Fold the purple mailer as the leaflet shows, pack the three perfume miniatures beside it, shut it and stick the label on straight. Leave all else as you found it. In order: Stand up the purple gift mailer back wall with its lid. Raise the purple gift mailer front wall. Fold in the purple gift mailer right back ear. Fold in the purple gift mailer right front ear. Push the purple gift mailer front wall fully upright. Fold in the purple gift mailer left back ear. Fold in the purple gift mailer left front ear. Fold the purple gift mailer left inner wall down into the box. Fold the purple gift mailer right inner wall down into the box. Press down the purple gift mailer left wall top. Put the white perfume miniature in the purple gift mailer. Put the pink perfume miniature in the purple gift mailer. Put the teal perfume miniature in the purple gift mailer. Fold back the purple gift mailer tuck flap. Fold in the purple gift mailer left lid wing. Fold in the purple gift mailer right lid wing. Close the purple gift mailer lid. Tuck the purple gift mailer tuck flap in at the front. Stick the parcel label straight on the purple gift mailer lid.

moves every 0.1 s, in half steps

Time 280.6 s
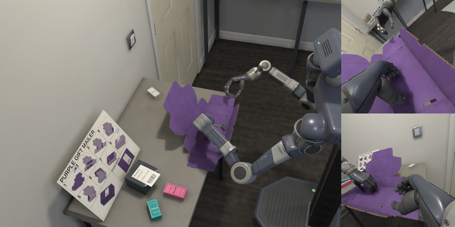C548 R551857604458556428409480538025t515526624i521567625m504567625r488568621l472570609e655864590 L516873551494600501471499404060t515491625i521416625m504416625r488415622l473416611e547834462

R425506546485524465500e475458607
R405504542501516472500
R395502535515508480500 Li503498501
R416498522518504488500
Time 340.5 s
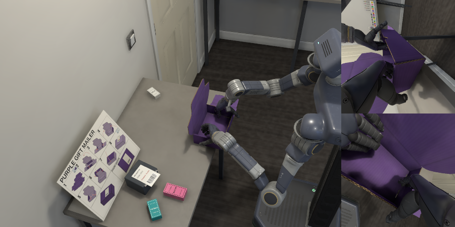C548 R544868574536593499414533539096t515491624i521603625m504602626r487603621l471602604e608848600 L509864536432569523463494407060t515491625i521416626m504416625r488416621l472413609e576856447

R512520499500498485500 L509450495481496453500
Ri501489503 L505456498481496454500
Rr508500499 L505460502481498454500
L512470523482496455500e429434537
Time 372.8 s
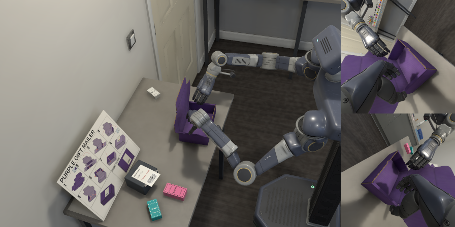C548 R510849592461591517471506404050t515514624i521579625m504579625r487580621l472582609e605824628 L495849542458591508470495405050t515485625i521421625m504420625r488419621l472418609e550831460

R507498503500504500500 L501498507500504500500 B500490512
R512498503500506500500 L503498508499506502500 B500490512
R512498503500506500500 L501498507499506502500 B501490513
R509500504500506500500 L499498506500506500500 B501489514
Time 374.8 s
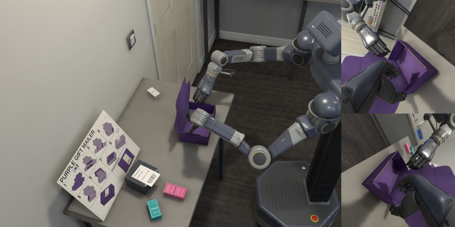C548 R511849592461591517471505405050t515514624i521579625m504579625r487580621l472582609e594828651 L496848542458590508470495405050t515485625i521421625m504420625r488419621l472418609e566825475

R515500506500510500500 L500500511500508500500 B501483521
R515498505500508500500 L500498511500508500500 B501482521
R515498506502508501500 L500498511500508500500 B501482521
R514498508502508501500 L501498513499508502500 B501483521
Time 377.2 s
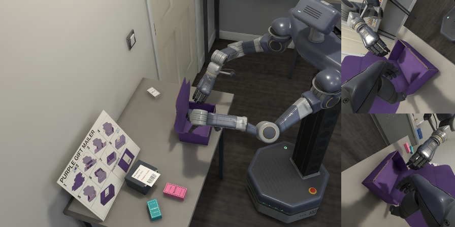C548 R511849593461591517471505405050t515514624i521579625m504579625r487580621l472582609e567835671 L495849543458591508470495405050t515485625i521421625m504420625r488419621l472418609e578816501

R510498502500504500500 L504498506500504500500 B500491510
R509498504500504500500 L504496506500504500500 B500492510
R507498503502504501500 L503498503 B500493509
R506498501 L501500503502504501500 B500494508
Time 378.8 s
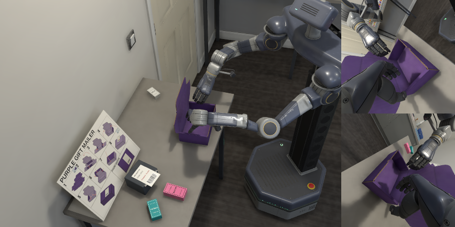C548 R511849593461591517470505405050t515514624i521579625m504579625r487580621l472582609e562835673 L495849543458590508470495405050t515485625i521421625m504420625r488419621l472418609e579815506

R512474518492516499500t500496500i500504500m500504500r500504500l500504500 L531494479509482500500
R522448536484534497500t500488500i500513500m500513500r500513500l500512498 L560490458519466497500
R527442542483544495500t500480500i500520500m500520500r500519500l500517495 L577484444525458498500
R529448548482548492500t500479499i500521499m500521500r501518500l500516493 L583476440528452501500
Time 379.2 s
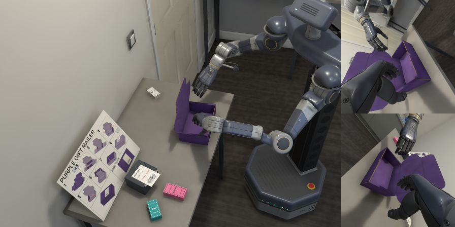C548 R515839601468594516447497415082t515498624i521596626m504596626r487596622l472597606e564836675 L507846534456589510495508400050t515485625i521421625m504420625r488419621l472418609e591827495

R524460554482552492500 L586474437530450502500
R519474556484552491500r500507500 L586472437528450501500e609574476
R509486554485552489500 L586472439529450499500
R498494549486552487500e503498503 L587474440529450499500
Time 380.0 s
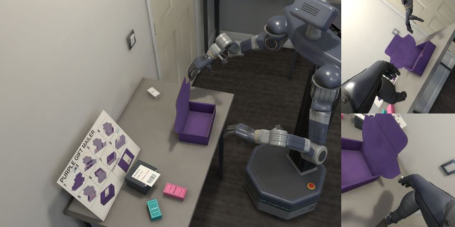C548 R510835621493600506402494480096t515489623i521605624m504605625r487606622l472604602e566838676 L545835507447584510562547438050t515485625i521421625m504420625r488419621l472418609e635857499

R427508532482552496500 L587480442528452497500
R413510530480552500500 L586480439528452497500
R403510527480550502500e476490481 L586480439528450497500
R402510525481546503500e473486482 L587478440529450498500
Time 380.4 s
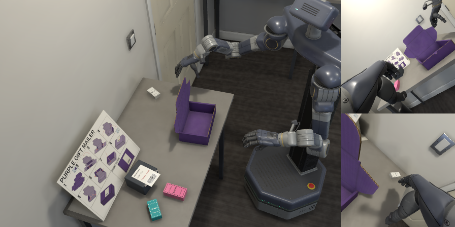C548 R491838627494600493402496519096t515489623i521605624m504605625r487606622l472604602e562837672 L563831494444582508579556477050t515485625i521421625m504420625r488419621l472418609e644864511

R403512523482542505500e471486476 L568482453522462499500
R402514520483540508500e472486475 L534490478509482500500
R400516520483540508500
R401520518483538508500
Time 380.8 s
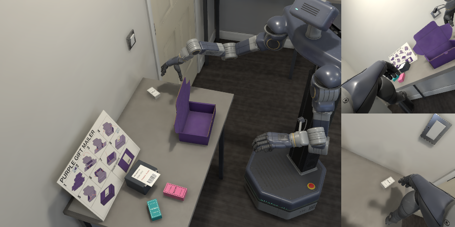C548 R469841631487598483413497549096t515489623i521605624m504605625r487606622l472604602e555833666 L570829490443582506581558491050t515485625i521421625m504420625r488419621l472418609e646865515

R406526516484536511500
R409532513486536511500
R410540511487536510500
R411544509486534511500
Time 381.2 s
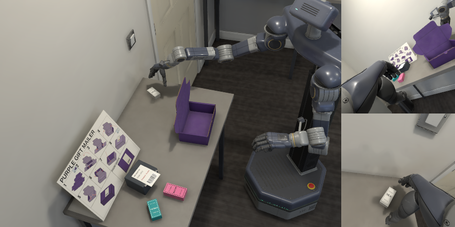C548 R448849633476594477429499571096t515489623i521605624m504605625r487606622l472604602e549829657 L570829490443582506581557491050t515485625i521421625m504420625r488419621l472418609e646865515

R432536505490526509500
R469516502496512505500
hold
hold
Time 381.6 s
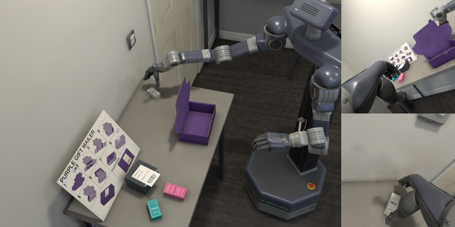C548 R441853634472593476435500576096t515489623i521605624m504605625r487606622l472604602e545826652 L570829490443582506581557491050t515485625i521421625m504420625r488419621l472418609e646865515

R504498500499500502500
hold
hold
hold
R502496501
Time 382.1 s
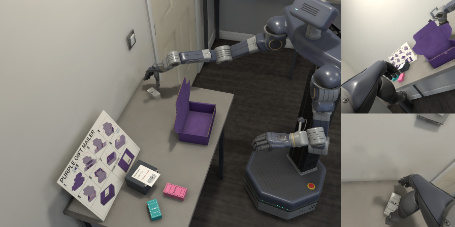C548 R441853634471593476435500576096t515489623i521605624m504605625r487606622l472604602e546826652 L569829490443582506582557491050t515485625i521421625m504420625r488419621l472418609e646865515

R504494502e498492505
hold
hold
R503498499
hold
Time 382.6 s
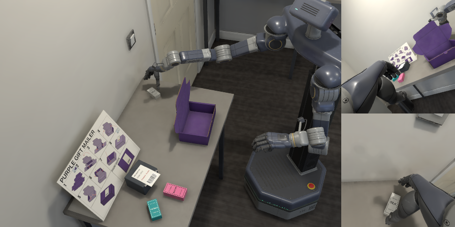C548 R441853634471593476435500576096t515489623i521605624m504605625r487606622l472604602e546826653 L570829490443582506581557491050t515485625i521421625m504420625r488419621l472418609e646865515

R503502499
R503526497500502500500
R502552496500504500500
R502562496
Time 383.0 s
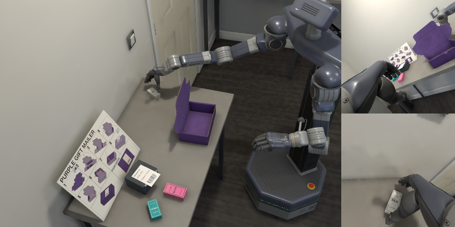C548 R441858633471593476437500577096t515489623i521605624m504605625r487606622l472604602e546828652 L570829490443582506581557491050t515485625i521421625m504420625r488419621l472418609e646865515

R502556496
R501550498
R503544499
R504528502
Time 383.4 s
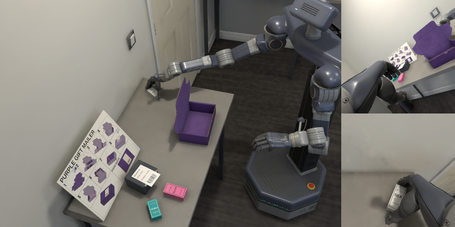C548 R441871633471593476437500577096t515489623i521605624m504605625r487606622l472604602e548831650 L570829490443582506581557491050t515485625i521421625m504420625r488419621l472418609e646865515

hold
R502498501
hold
Rt500507501i500497501m500497500r500497500l500499501
Rt500509501i500495501m500495500r500495500l500497502
Rt500508501m500495500r500495500
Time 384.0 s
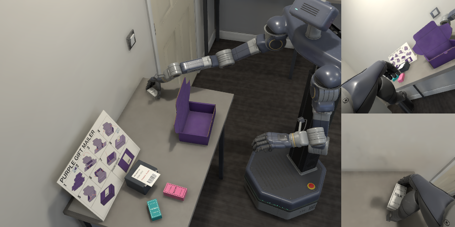C548 R441871633471593476437500577090t515496624i521601626m504601625r487602622l472602604e548832650 L570829490443582506581557491050t515485625i521421625m504420625r488419621l472418609e646865515

Rt500506500i500495500m500495500r500495500
Rt500506500i500495500m500495500r500495500
Rt500505500m500495500r500495500
Rt500506500i500496500m500495500r500495500l500503498
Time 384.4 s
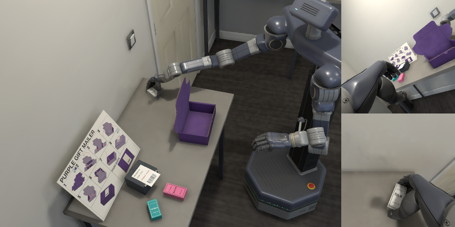C548 R441871633471593476437500577077t515503624i521595626m504595625r487595621l472601604e548832650 L570829490443582506581557491050t515485625i521421625m504420625r488419621l472418609e646865515

Rt500507500i500496500m500495500r500495500
Rt500501500i500496500m499500500r500495500
Rt500505500i500499500m500499500r500499500
Rt500510500i500498500r500499500
Rt500515500i500496501m500497500r500499500
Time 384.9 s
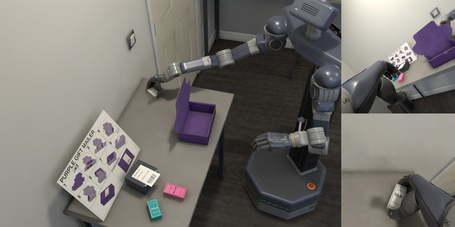C548 R441871633471593476437500577075t516504624i521594625m504594625r487593621l472604602e548832650 L570829490443582506581557491050t515485625i521421625m504420625r488419621l472418609e646865515

R502494501i500495501
R502470501i500493501m500495500
R503440499
R510416498505496504500e494482519
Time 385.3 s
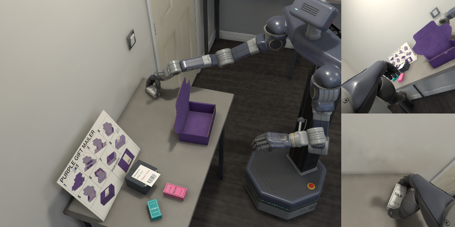C548 R441865633471593476437500578074t516505624i521594626m504594625r487594621l472604602e548830650 L569829490443582506582557491050t515485625i521421625m504420625r488419621l472418609e646865515

R518404495509490510500
R525398493511484514500
R528394490515480515500
R538398488517478516500
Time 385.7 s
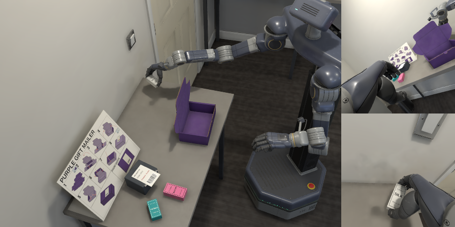C548 R445847632465592480431490571073t516505624i521594626m504594625r487594621l472604602e549829657 L570829490443582506581557491050t515485625i521421625m504420625r488419621l472418609e646865515

R548404486515476515500e512498533
R561414481515476515500e515500535
R571422477515478515500e517504531
R584438473514478513500e521512527
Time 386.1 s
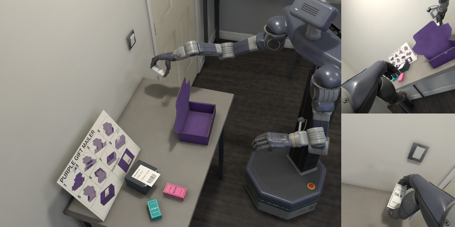C548 R455826628457589484422472556073t516505624i521594626m504594625r487594621l472604602e552830664 L569829490443582506581557491050t515485625i521421625m504420625r488419621l472418609e646865515

R593452471511478509500e525516524
R600466467508478508500e526520520
R600476465506478507500e526522516
R603486464503480503500e526524511
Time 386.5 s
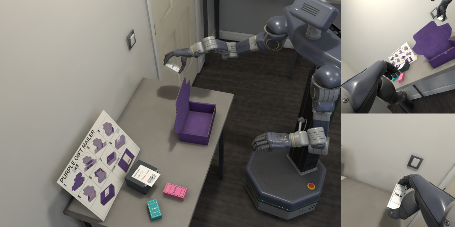C548 R476817622452587484417462541073t516505624i521594626m504594625r487594621l472604602e558834669 L570829490443582506582557491050t515485625i521421625m504420625r488419621l472418609e646865515

R603494464499482502500t499513500r501497501e525524507
R602504462494482499500e526528500
R600510461489484495500e525532493
R597516457484486493500r501499500e522532484
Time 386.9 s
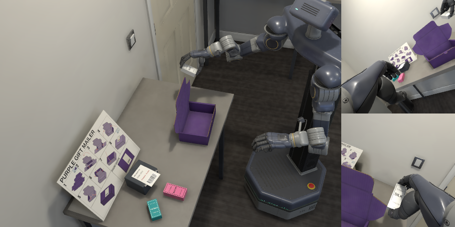C548 R498816614453585476413461530073t515505624i521594626m504594625r488594622l472604602e564840669 L570829490443582506582557491050t515485625i521421625m504420625r488419621l472418609e646865515

R591524450477488488500e519534476
R576532437471490481500e513534464
R558538427467494475500e507530455
R530546417468498469500e498522449
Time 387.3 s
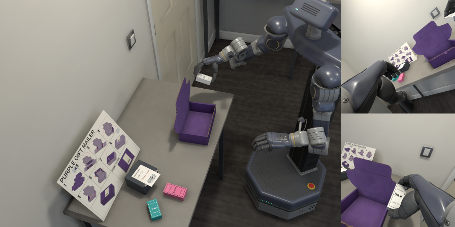C548 R517822599467583455407479529073t515505624i521594626m504594625r488594622l472604602e567848662 L570829490443582506581557491050t515485625i521421625m504420625r488419621l472418609e646865515

R504550412473500466500e488514447
R482552411485502469500e479502449
R470554415493502475500e472492453
R461552415501500483500e465484454
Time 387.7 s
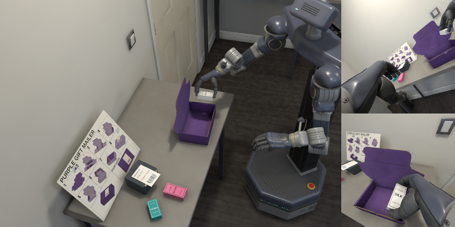C548 R515834579485582445405504531073t515505624i521594626m504594625r488594622l472604602e563849651 L569829490443582506582557491050t515485625i521421625m504420625r488419621l472418609e646865515

R459550414507500488500e461476450
R457546414514498493500
R455542413520496498500
R452536409524494504500
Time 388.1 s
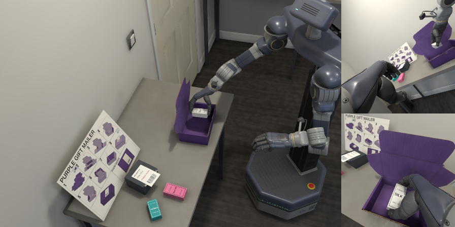C548 R506845560492588453405507530073t515505624i521594626m504594625r488594622l472604602e555842639 L570829490443582506582557491050t515485625i521421625m504420625r488419621l472418609e646865515

R456526411525492509500
R473512442516494507500t501513500r499498500
R489502480507498505500
hold
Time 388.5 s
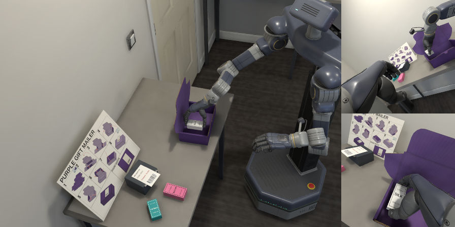C548 R500849547490593464404500527073t515505624i521594626m504594625r487594622l472604602e550836628 L570829489443582506581557491050t515485625i521421625m504420625r488419621l472418609e646865515

hold
hold
hold
hold
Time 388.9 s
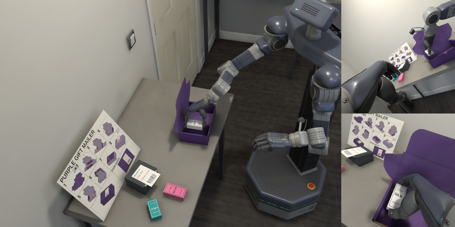C548 R500849548490593464404500527073t515505624i521594626m504594625r487594622l472604602e550836628 L570829490443582506581557491050t515485625i521421625m504420625r488419621l472418609e646865515

R501500503
hold
hold
hold
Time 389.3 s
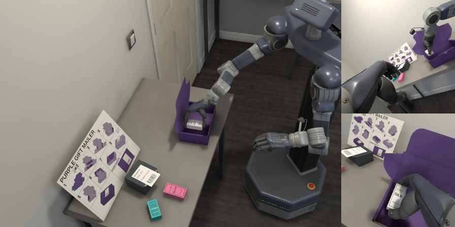C548 R500850548490593464404500527073t515505624i521594626m504594625r487594622l472604602e550836628 L570829490443582506581557491050t515485625i521421625m504420625r488419621l472418609e646865515

R497520503e501504507
R494546504e509514510
R496560505e516522509
R499560502e518524508
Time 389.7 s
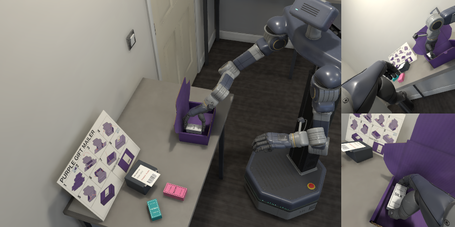C548 R498858548490593464404500527073t515505624i521594626m504594625r487594622l472604602e552839630 L570829490443582506581557491050t515485625i521421625m504420625r488419621l472418609e646865515

R502558501e517522505
R504552502
R503538503
R501524503
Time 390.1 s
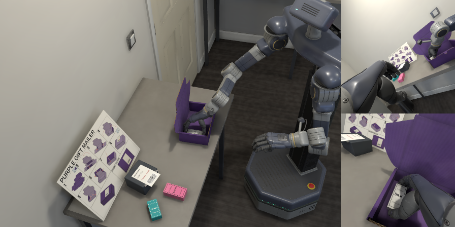C548 R499870548490593464404500527073t515505624i521594626m504594625r487594622l472604602e555843631 L570829490443582506581557491050t515485625i521421625m504420625r488419621l472418609e646865515

R501510503
hold
hold
R501500503t500510500i500495500m500497500r501499500l500500501
Rt500503500i500498500m500499500
